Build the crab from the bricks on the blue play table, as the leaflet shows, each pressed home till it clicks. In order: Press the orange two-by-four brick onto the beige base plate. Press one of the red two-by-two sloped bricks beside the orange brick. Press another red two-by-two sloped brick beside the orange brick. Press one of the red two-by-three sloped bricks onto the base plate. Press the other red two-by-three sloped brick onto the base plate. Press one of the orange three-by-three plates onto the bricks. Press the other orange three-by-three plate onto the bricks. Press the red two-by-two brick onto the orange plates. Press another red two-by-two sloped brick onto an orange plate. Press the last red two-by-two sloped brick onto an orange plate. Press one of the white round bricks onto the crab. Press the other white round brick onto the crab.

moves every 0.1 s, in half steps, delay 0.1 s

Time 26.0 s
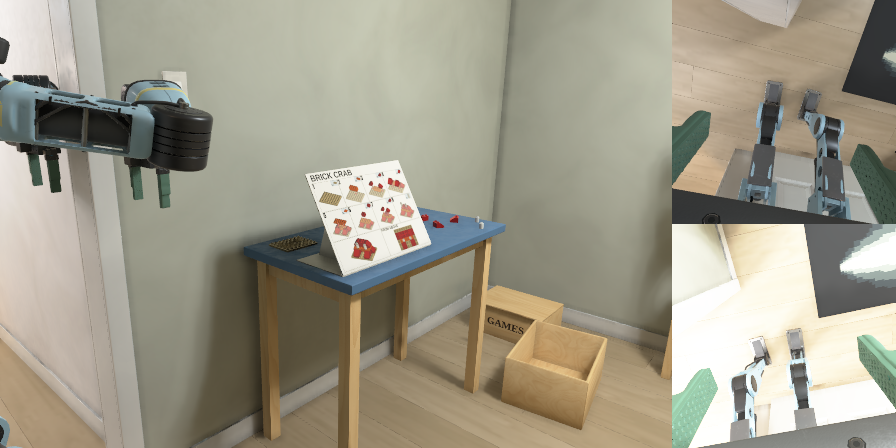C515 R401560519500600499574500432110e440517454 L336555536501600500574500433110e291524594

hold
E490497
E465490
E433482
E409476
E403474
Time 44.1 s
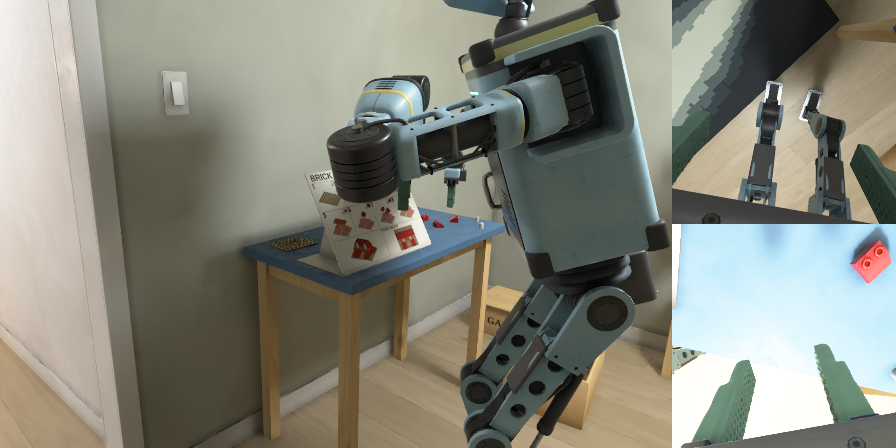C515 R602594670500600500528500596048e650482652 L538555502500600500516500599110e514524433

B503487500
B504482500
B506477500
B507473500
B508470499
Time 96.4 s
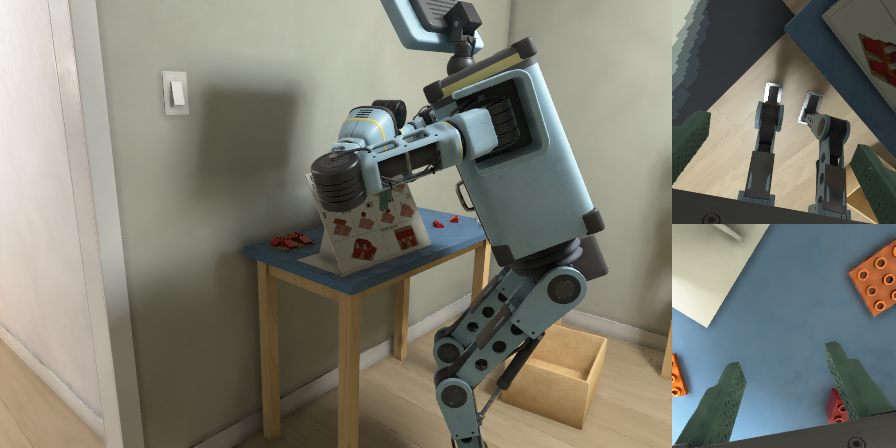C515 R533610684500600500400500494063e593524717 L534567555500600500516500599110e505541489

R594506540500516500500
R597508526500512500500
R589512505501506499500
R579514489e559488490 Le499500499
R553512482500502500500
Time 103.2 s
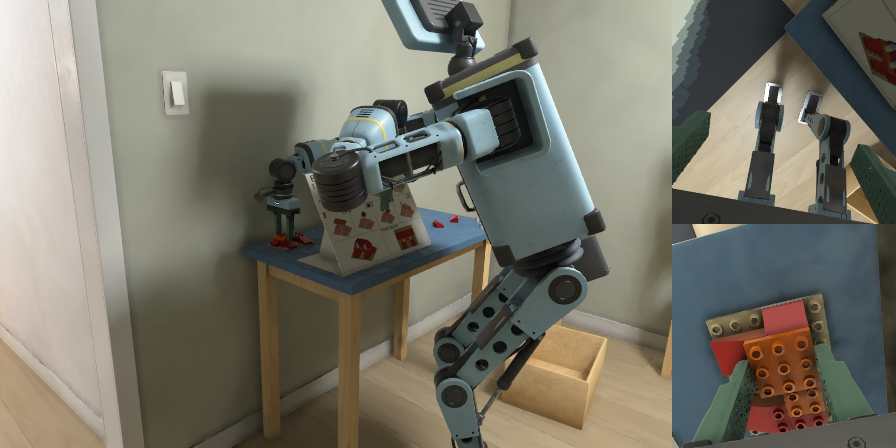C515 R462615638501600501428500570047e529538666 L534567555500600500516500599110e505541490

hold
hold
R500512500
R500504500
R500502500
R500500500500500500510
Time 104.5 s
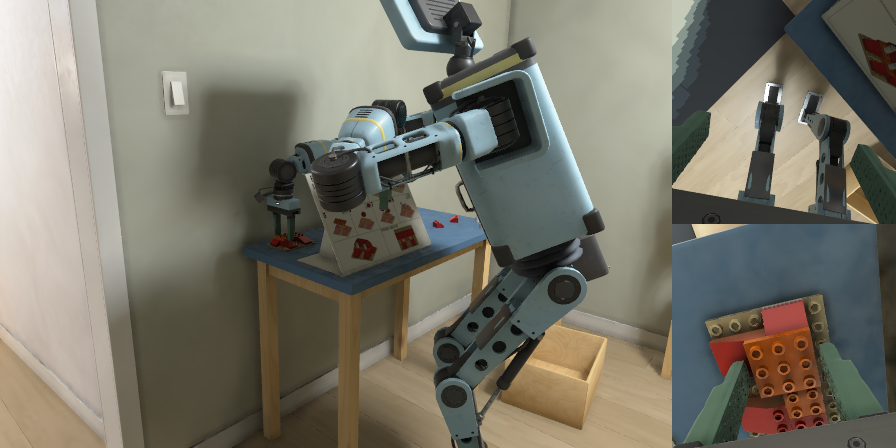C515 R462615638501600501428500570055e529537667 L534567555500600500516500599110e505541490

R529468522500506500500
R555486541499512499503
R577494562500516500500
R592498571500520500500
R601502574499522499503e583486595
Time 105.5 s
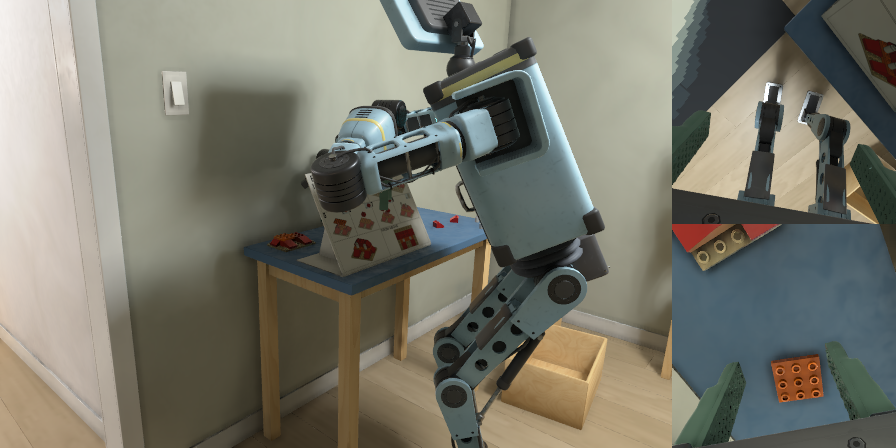C515 R500611667500600500450500587064e561529706 L534567555500600500516500599110e505541490

R523514516
hold
hold
hold
hold
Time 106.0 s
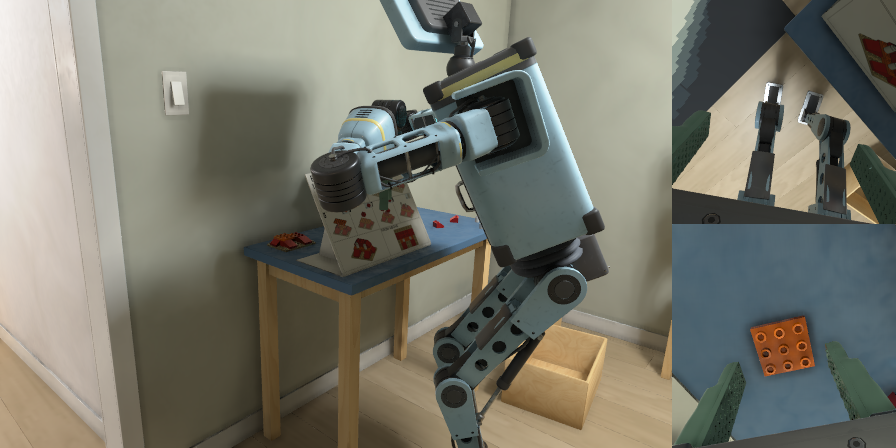C515 R507614672500600500455500589064e568530709 L534567555500600500516500599110e505541490

R500514500
R500528500
R500534500
R500530500
R500522500
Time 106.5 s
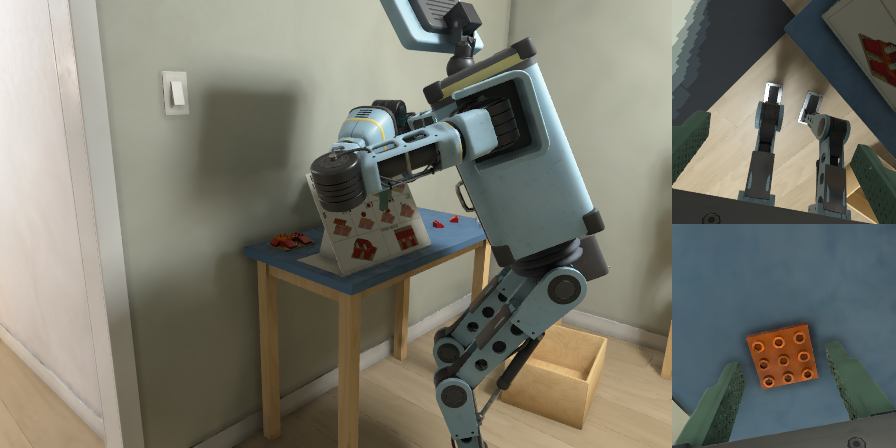C515 R506619672500600500455500589064e567532708 L534567555500600500516500599110e505541490

R501512501
hold
R500502500
R500500500500500500460
R500500500500500500460
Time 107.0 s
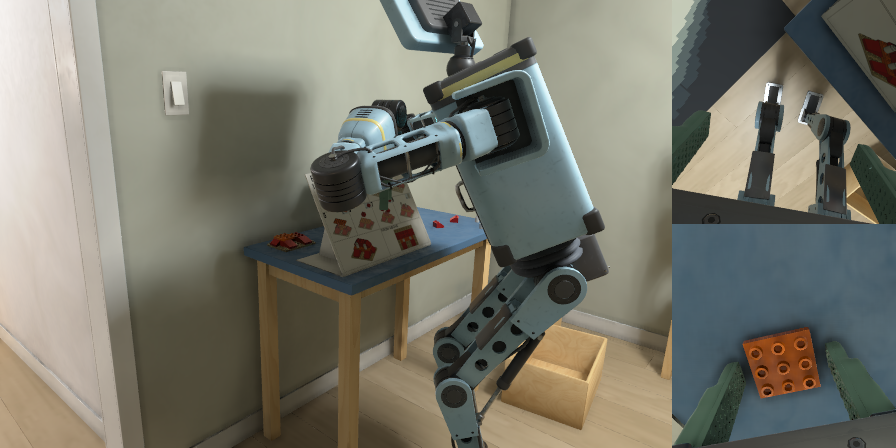C515 R507622672500600500455500589064e566533707 L534567555500600500516500599110e505541490

R500500500500500500460
R500500500500500500460
R500500500500500500490
R500500500500500500490
R500500500500500500490
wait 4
R486472489500496500500
R467446477499490499500
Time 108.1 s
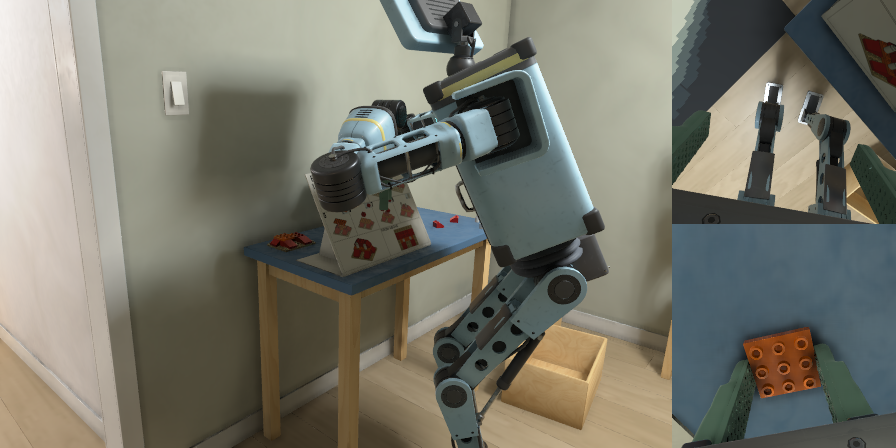C515 R507621672500600500455500589047e566533707 L534567555500600500516500599110e505541490

R444444460499484499500e453480477
R425460448500480500500
R414478440500478500500
R412494439500478500500
R414500440501478501500
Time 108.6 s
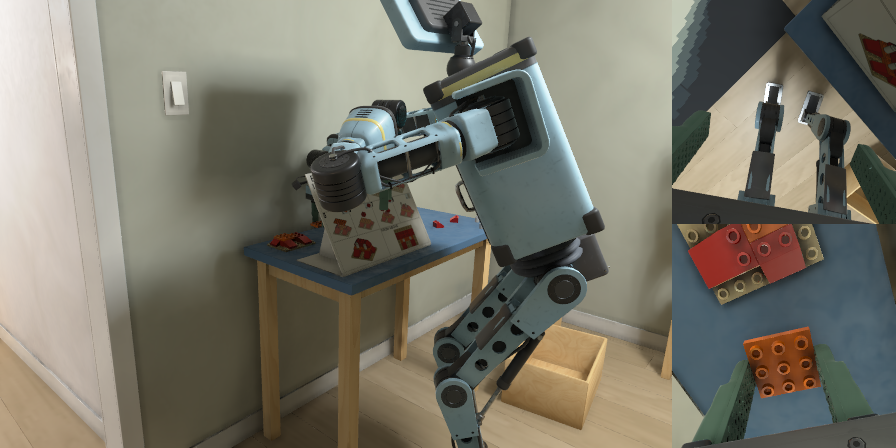C515 R488611659501600499440501580047e552531699 L534567555500600500516500599110e505541490

R418502444501478501500
R437506456500482500500
R460508473500490500500
R481506488500496503500
hold
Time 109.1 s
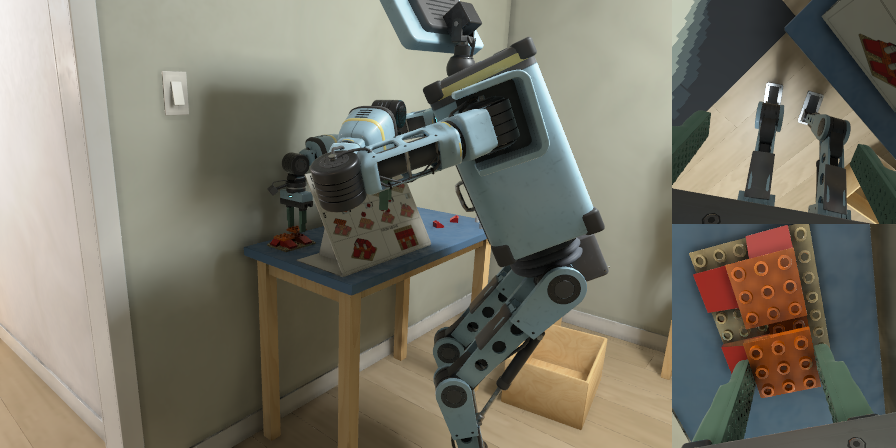C515 R471612647501600500428501570047e537534682 L534567555500600500516500599110e505541490

R500500500500500500500
hold
R500500500
hold
R500504500e500494500
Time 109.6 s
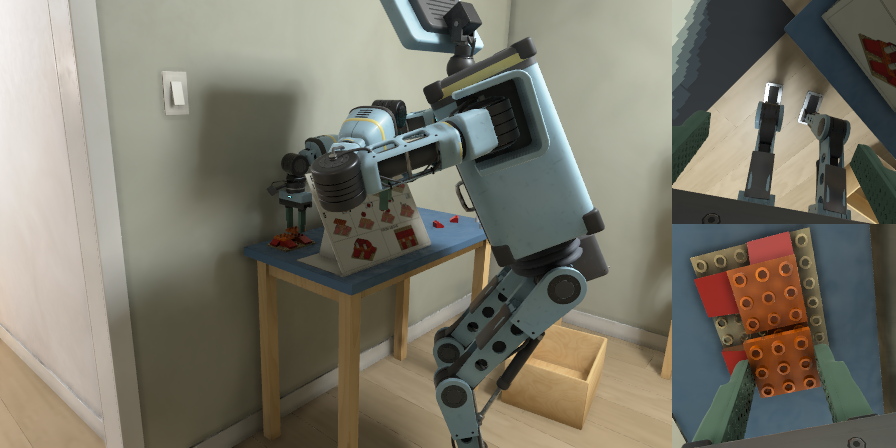C515 R471612647500600500428501570047e536534681 L534567555500600500516500599110e505541490

R500508500
R500510500
R500510500
R499508499
R499506499
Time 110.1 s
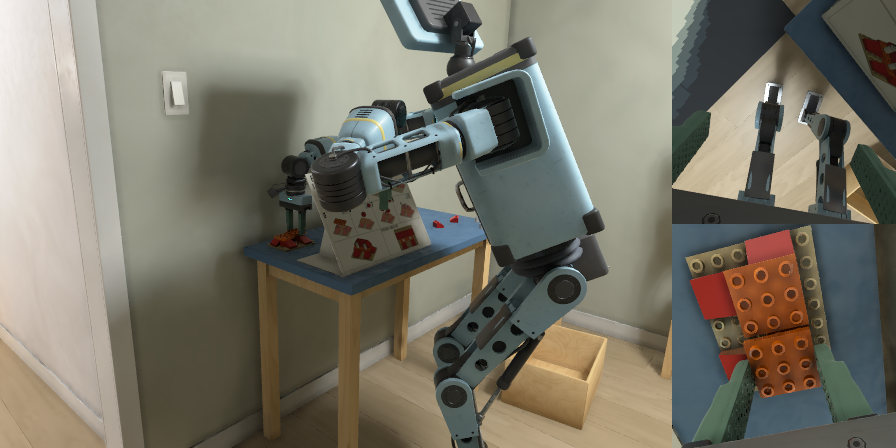C515 R471614647501600500428501570047e536534680 L534567555500600500516500599110e505541489

R499506499
R499508499
R500516500
R500524500501500499500
R500524500
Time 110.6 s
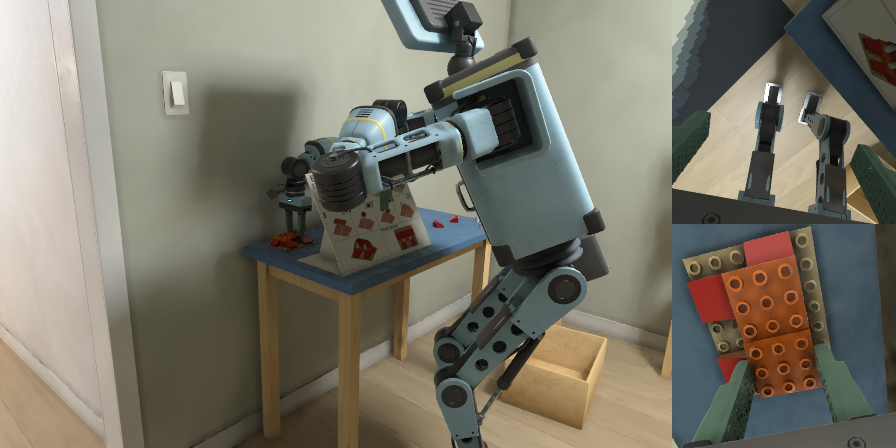C515 R470615647500600500428500570047e536535680 L534567555500600500516500599110e505541490

R500522500497500500500
hold
R501520501
R501520501501500499500
hold
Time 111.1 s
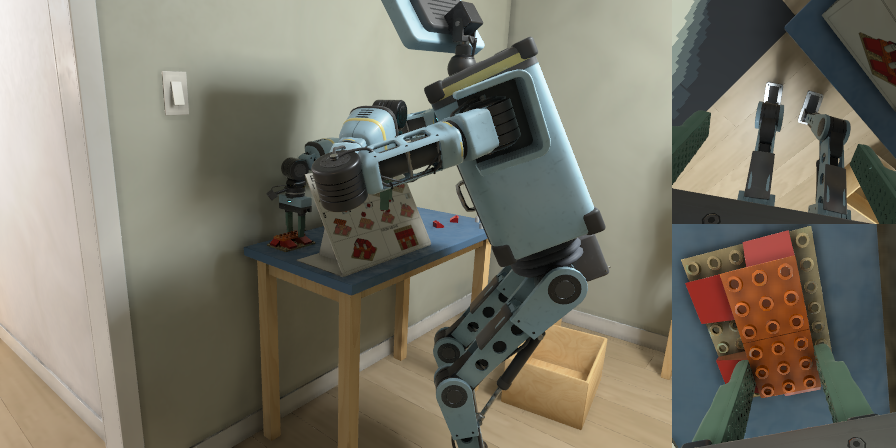C515 R470616647500600500428500570047e536536679 L534567555500600500516500599110e505541489

hold
R500512500
R500504500500500500500
R500502500
R500502500500500500510
R500500500500500500508
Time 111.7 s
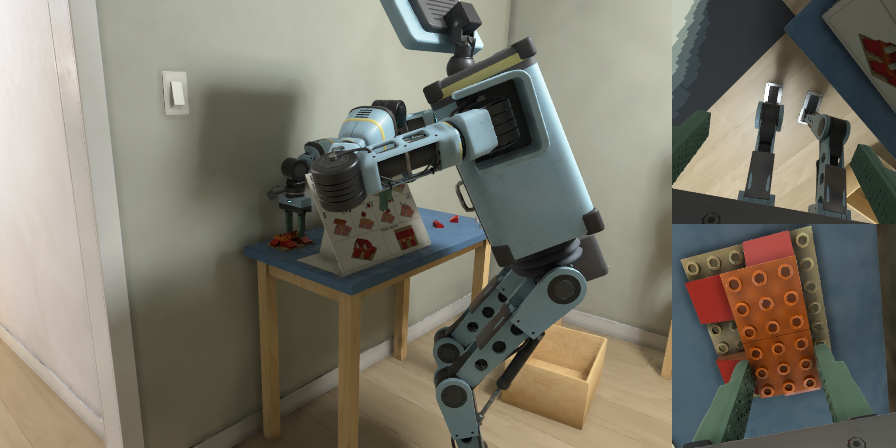C515 R470616647500600500428500570047e536536680 L534567555500600500516500599110e505541489

hold
R500500500
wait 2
R501480501
R507464507500504500500
R525468529500518500500
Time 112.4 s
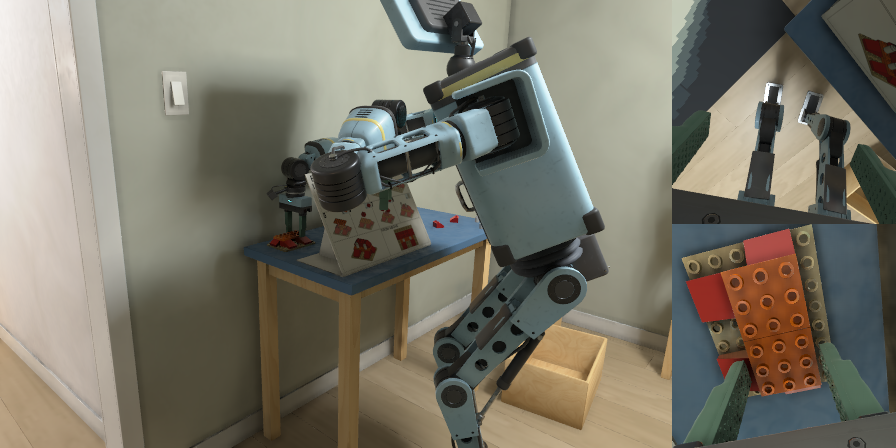C515 R471614647500600500428500570055e536535680 L534567555500600500516500599110e505541490

R547484555499532499497e541482558
R564494580500546500500e563482576
R577500596500552500500e580488581
R586502604499556499500e593490580
R583500604499556499496e597488570
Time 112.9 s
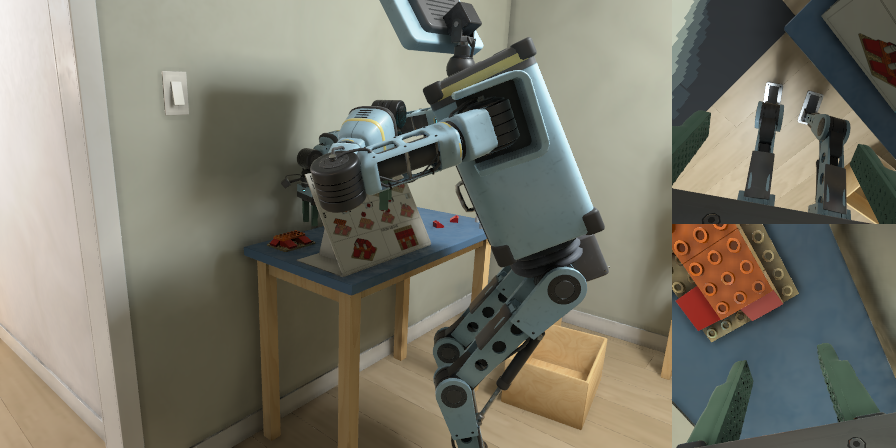C515 R484610663500600500455500589052e550530697 L534567555500600500516500599110e505541490

R585502602500556500500e598488560
R585502602500556500500e598486551
R585508602499556499500e593486541
R577514596499554499500
R560520573500542500500
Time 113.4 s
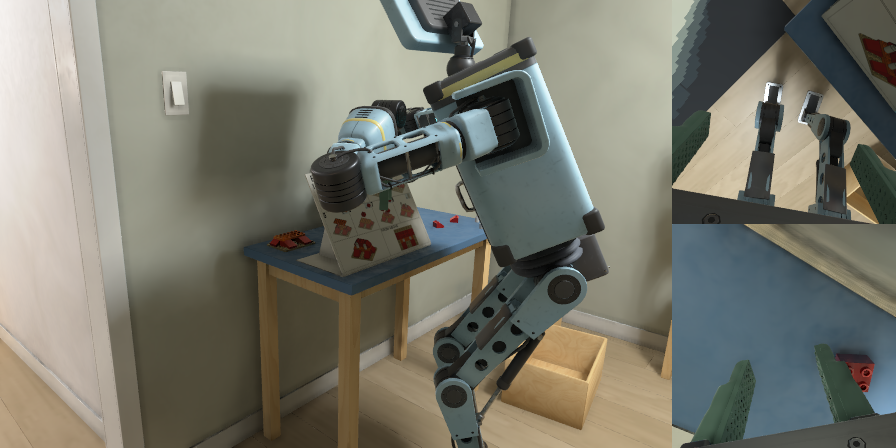C515 R508610692500600500507500600048e576527713 L534567555500600500516500599110e505541490

R539522548501528499500
R519514524
R504504507500504500500
hold
hold
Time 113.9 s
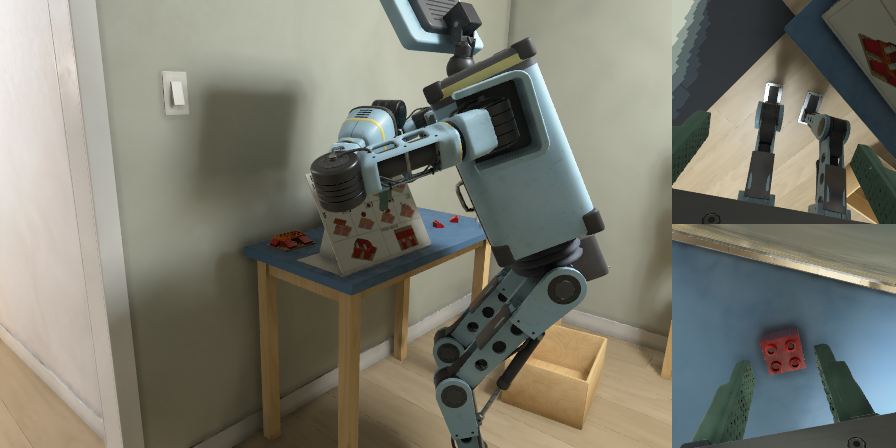C515 R517614704500600500530500595048e586526716 L534567555500600500516500599110e505541490

R500512500
R500522500
R500526500
R500522500
R500516500
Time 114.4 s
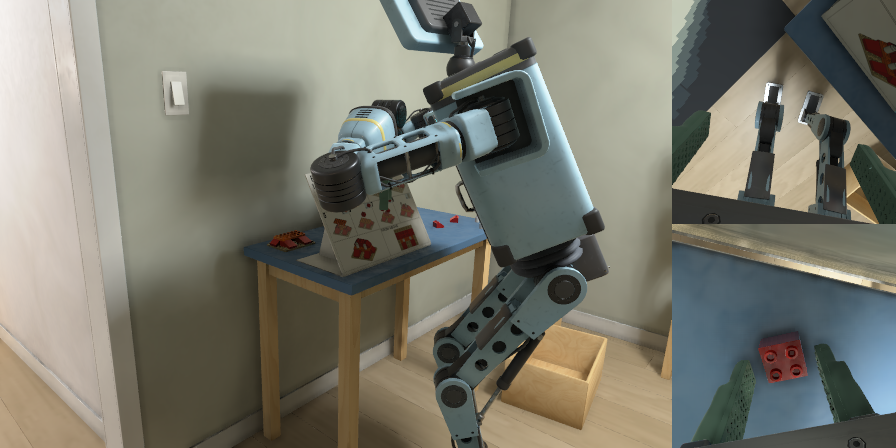C515 R517618704500600500531500595048e585528715 L534567555500600500516500599110e505541490

R500510500
hold
hold
R500500500500500500460
R500500500500500500460
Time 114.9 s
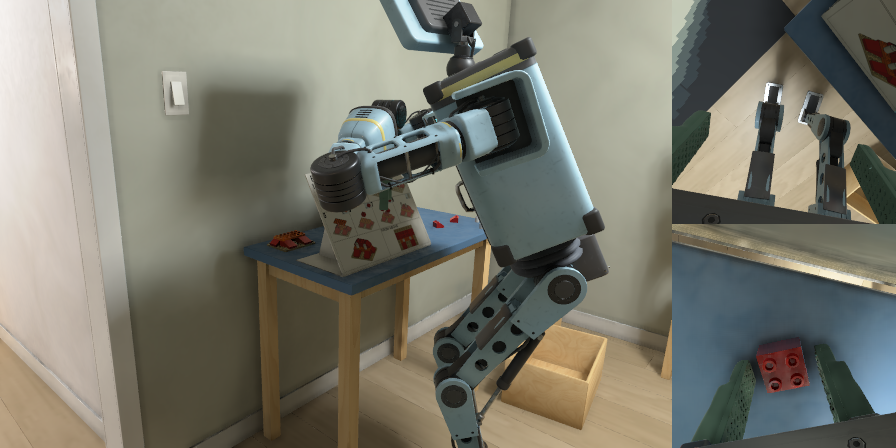C515 R517620704500600500530500595048e584529715 L534567555500600500516500599110e505541490

R500500500500500500460
R500500500500500500467
hold
hold
R485470483500504500500
R469444463500508500500
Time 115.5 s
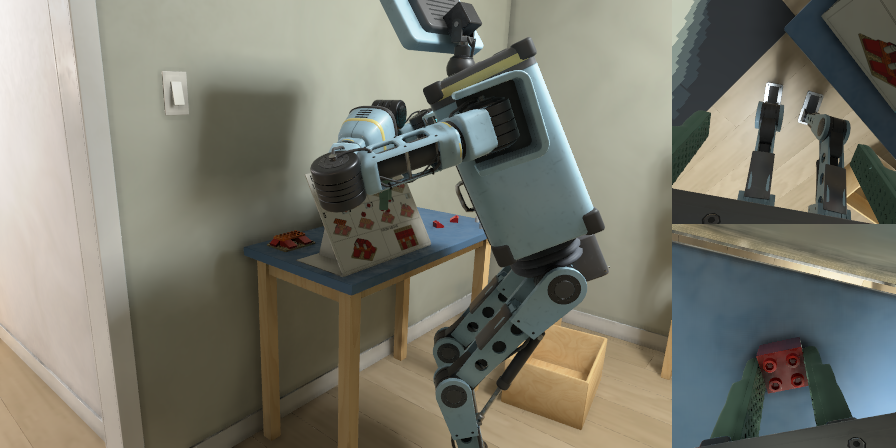C515 R517620703500600500531500595031e584529715 L534567555500600500516500599110e505541490

R446440438500512500500
R427452417500518500500e427494478
R418472406500520500500
R417490405500520500500
R417500405499522499500
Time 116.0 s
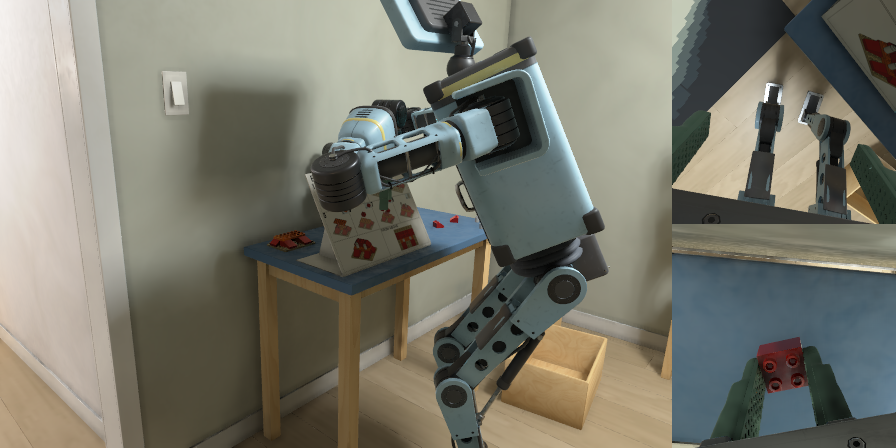C515 R499607683500600500545500590031e570527710 L534567555500600500516500599110e505541490

R415500403500522500500e405512437
R417500405500520500500e409510430
R417498407500520500500e416512423
R418500406500520500500e421512414
R423502410500520503500e426510410
